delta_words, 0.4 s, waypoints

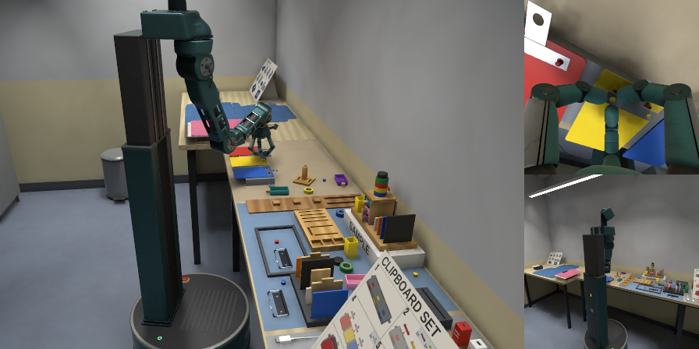R 1 720 1884, 2 100 1, 14 0 -99, 16, tips 0 -15 134, 14 8 136, -15 8 136. Base. Camera 1569, 0 40 92, 100 -1 0

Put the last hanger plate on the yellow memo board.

R right 7 down 9 away 1 tipaway 0 close 15t500501499i497498498m503498498 B500500500
